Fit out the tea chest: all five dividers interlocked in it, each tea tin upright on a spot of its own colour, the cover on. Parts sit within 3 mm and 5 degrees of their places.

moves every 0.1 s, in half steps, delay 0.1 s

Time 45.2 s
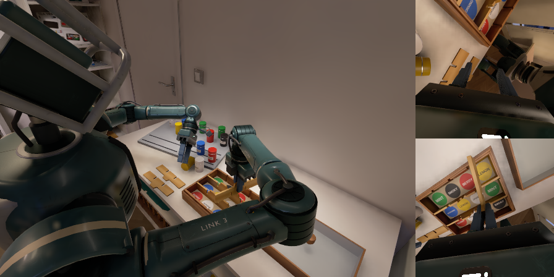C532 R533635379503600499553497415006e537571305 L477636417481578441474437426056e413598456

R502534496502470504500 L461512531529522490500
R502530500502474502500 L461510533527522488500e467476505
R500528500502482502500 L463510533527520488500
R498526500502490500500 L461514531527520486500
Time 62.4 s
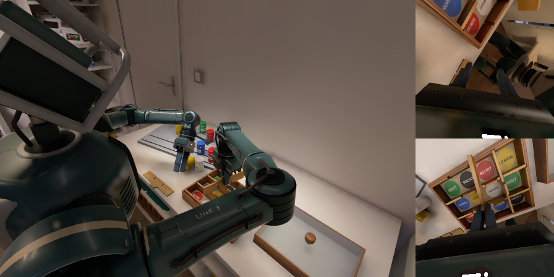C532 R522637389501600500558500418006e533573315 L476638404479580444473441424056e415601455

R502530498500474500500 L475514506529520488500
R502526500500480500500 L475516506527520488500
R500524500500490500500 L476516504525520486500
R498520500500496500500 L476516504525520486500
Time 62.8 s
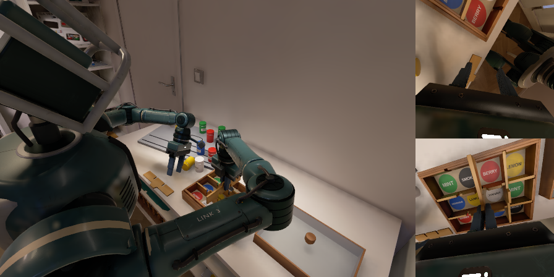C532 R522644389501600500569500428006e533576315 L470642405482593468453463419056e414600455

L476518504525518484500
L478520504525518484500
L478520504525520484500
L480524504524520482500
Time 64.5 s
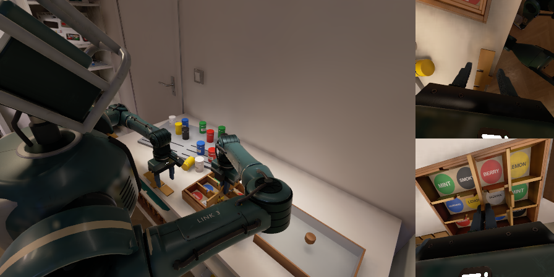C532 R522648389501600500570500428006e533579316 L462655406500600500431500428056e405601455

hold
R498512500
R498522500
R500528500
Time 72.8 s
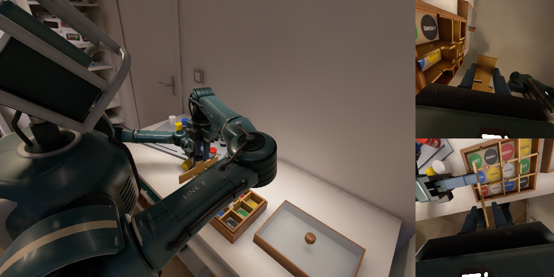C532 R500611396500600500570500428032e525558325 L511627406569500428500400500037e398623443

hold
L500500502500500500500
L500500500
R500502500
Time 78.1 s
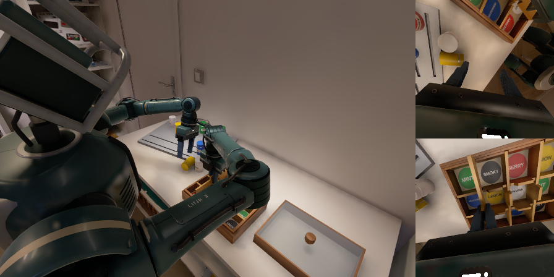C532 R511645400501600501570500428006e526576327 L480634426488597480451477416070e415594457

L481504508523526486500
R500500500 L479506510521524484500
L477508512517520487500
L477506512511516491500
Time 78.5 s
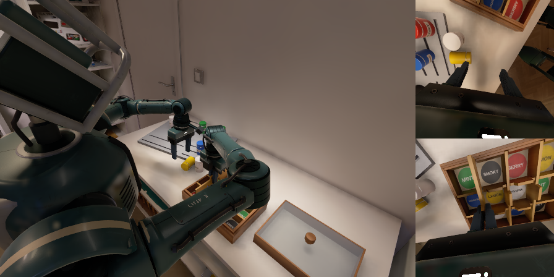C532 R511645400501600501569500428006e526576327 L475635429497600497435496424070e408593457

L483504509506510495500
L492502503
hold
hold
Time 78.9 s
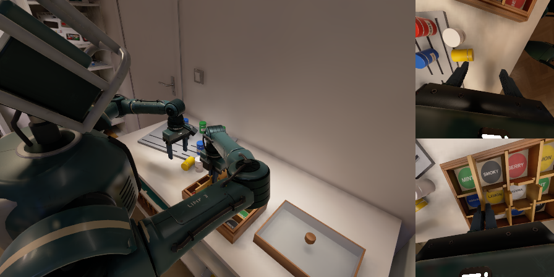C532 R511645400501600501569500428006e526576327 L473635430500600500431500427070e404592457

R498506500
R498512498
R500514498
R502512500
hold
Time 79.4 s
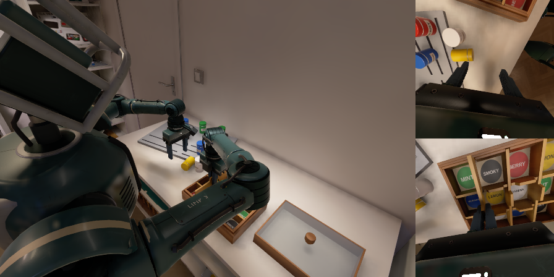C532 R511647400501600501569500428006e526578327 L473635430500600500431500427070e405592457

hold
hold
R500512500
R500524500
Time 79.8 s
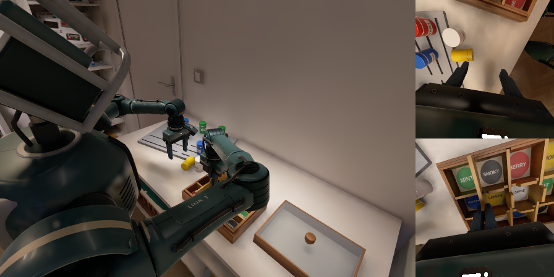C532 R511648400501600501569500428006e525578328 L473635430500600500431500427070e405592457

R500528500
R500530500
R500530500500500500500
R500528500
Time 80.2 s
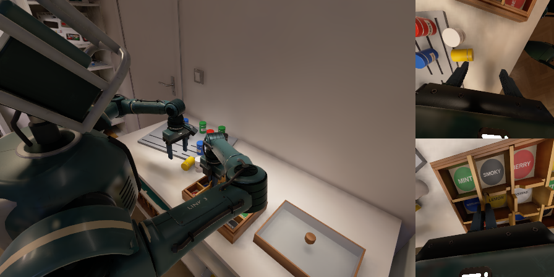C532 R511654400500600501569500428006e525582328 L473635430500600500431500427070e405592457

R500524498
R500520498
hold
R500508500
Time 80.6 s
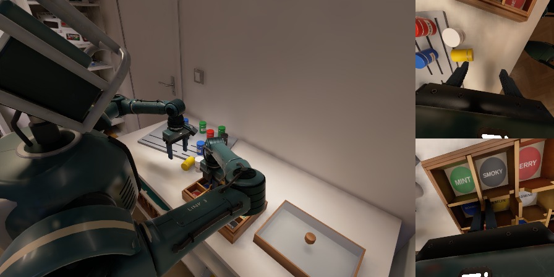C532 R511657400500600501570500428006e525583328 L473635430500600500431500427070e405592457

hold
hold
R500504500500500500514
R500502500
hold
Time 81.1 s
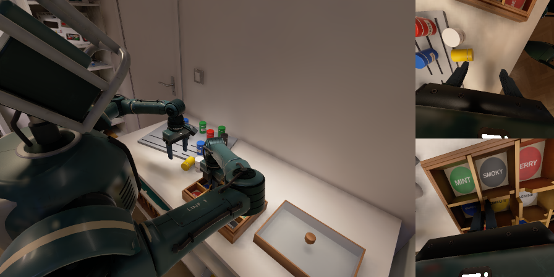C532 R511657400500600500570500428015e525583329 L473635430500600500431500427070e405592457

hold
hold
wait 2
R500478500 L503502506504508502500
R500452498 L505504510507516507500
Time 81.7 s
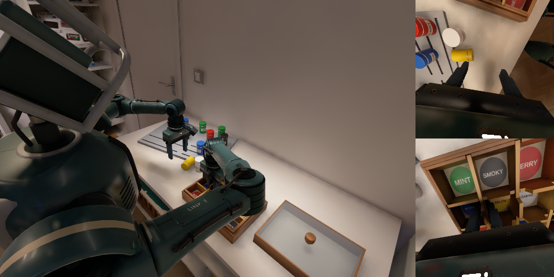C532 R511655400500600501570500428020e525582328 L473636430499600501430500429070e405592457

R504426496 L507506511507518509500
R509412491 L507506513507518507500
R521420470 L507504513509518507500
R532438446 L505504510509518507500
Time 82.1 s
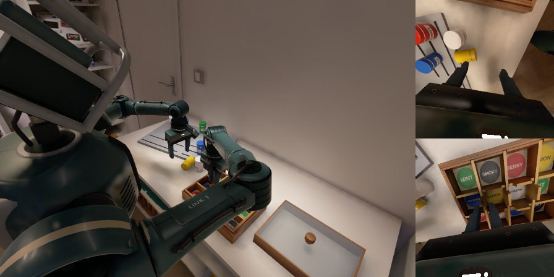C532 R513638397500600501570500428020e528573324 L475637433494599508420500439070e410593457

R548458430 L507504511509520507500
R555472420 L507504513511522507500
R555478414 L507504511513524507500e520486502
R555478412 L505504510515528507500e516480503
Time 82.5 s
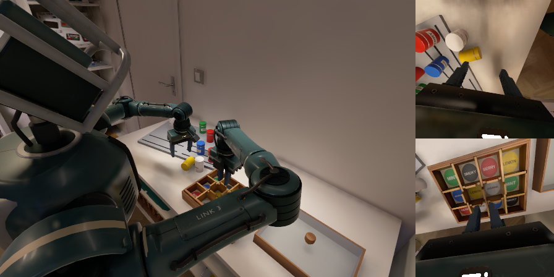C532 R525631380501600501570500428020e537568306 L476638435491598518411500454070e414592457

R555480412 L505506510517532507500e516488501
R555480416 L505508508517532507500e514490501
R557478416 L505508508518532505500e512486501
R557478414 L505510508518532503500e508490501
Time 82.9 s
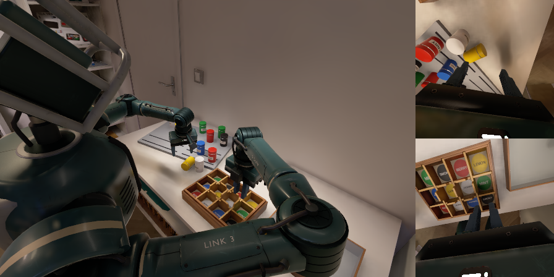C532 R535626363500600501570500428020e540566285 L477639437491595531404500474070e417589457

R555480414 L503510508518532503500
R555482414e493492417 L503510508520532502500
R555490416 L503512506520530500500
R553500422 L504514504518530499500
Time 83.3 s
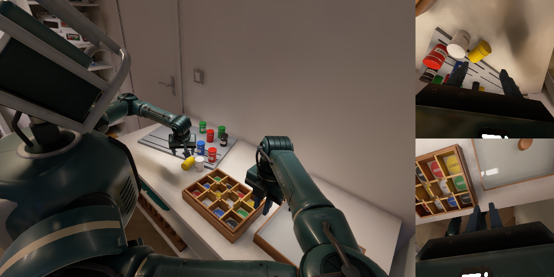C532 R549622342501600501570500428020e539565267 L478642439501588548400500501070e418589457

R537512445 L502512504518532499500
R521520470 L502512504518532497500
R509514487 L502514504518532495500
L500516504518532495500
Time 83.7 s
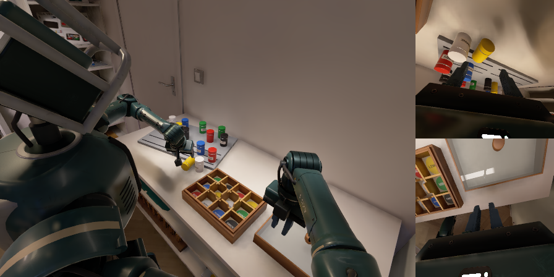C532 R555625333500600500570500428020e537567260 L479645440515580558403500526070e415590457

L500514502517530493500
L502516502515528493500
L502522502510520495500
L500522500506512497500
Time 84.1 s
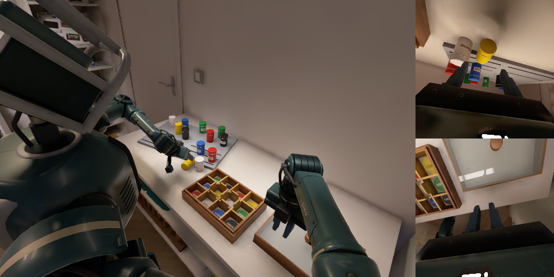C532 R555625333501600500570500428020e537567260 L479648440530573561410500544070e410592458

L500514500
hold
hold
hold
L500518498502500500500
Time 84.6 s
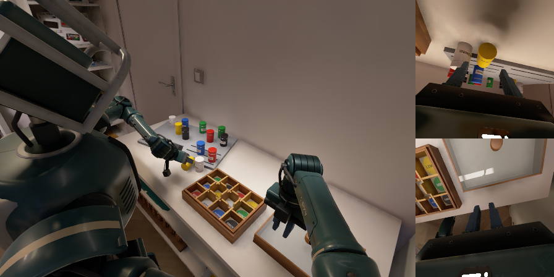C532 R555625333501600500570500428020e538567260 L479650440533572562412500547070e409592457

L500536496502502500500
L500544498
L500544500500500500460
L500538500500500500460
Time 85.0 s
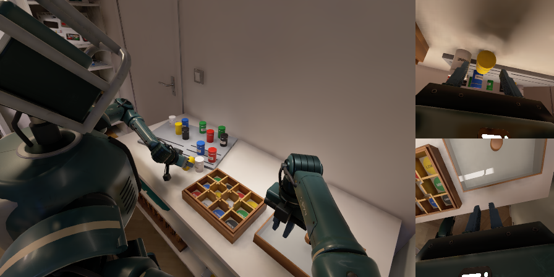C532 R555625333501600500570500428020e538567260 L479658440533571562412500547070e411596456

L498524500500500500460
L500510500500500500460
L500504498500500500460
L500500498500500500460
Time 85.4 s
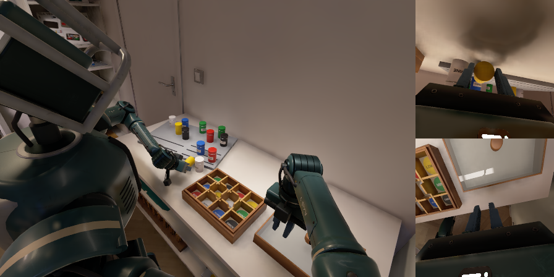C532 R555625333501600500570500428020e538567260 L479662440533571562412500547043e411598456

L500500500498502500490
L500500500498502500490
L500500500500500500490
hold
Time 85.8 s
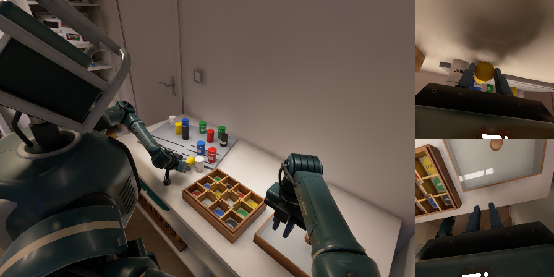C532 R555625333501600500570500428020e538567260 L479662440534571562412500548042e411598456

hold
L500478500
L502450498e498476506
L505424492496498504500e501462510
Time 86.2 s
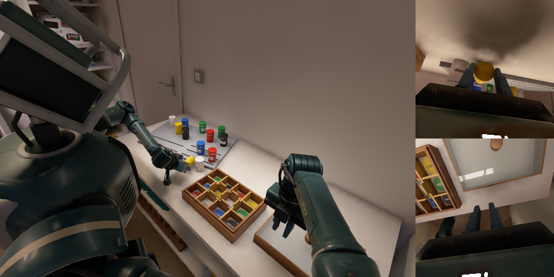C532 R555625333501600500570500428020e538567260 L479657439534571562412500548042e410595457

L509410487490496505500
L514418481481492510500
L518438475473490514500
L525460470467490515500
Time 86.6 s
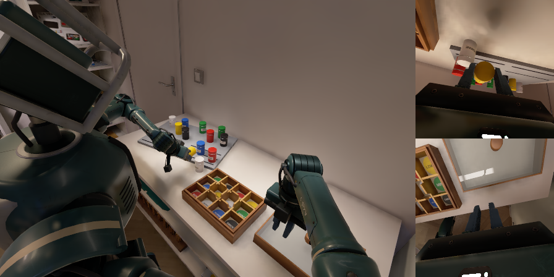C532 R555625333501600500570500428020e538567260 L482640435525581552410500543042e414588458

L527474464467488515500
L527482460467488515500
L529486460465490513500
L529488462465490511500
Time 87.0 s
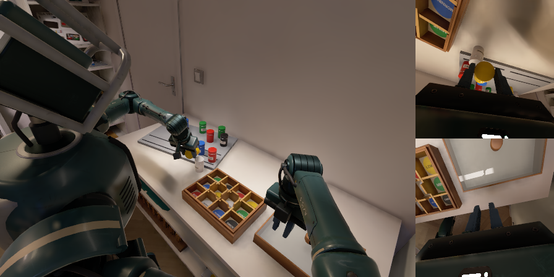C532 R555625333501600500570500428020e538567260 L487636428513593534407499536042e423586457

L529488462465488511500
L529488462465488511500
L531488464465488509500
L531488466465490509500
